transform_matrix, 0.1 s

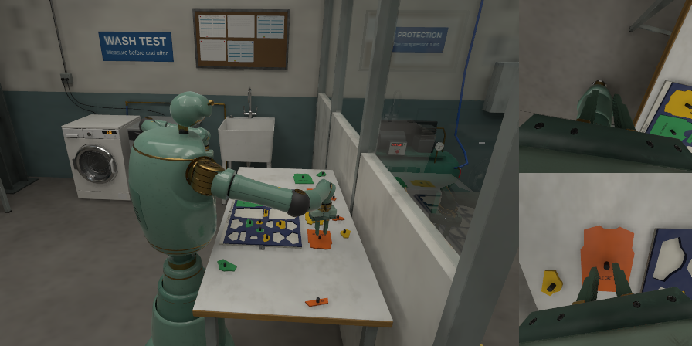R 554 -287 38, 1 0 -100, -94 33 -1, 26. L 291 447 125, 0 1 -100, 82 -57 -1, 26. Base. Camera -300 -1187 827, 47 79 -39, 86 -50 1
right matrix: -0.327 -0.945 0.009 0.554 -0.945 0.327 0.000 -0.287 -0.003 -0.008 -1.000 0.038; gripper: 0.026
left matrix: 0.567 0.824 -0.001 0.291 0.824 -0.567 0.010 0.447 0.007 -0.007 -1.000 0.125; gripper: 0.026
base: 0.000 0.000 0.000

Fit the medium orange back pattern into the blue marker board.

right matrix: -0.327 -0.945 0.008 0.554 -0.945 0.327 0.000 -0.285 -0.003 -0.008 -1.000 0.032
left matrix: 0.567 0.824 -0.001 0.290 0.824 -0.567 0.010 0.447 0.007 -0.007 -1.000 0.125
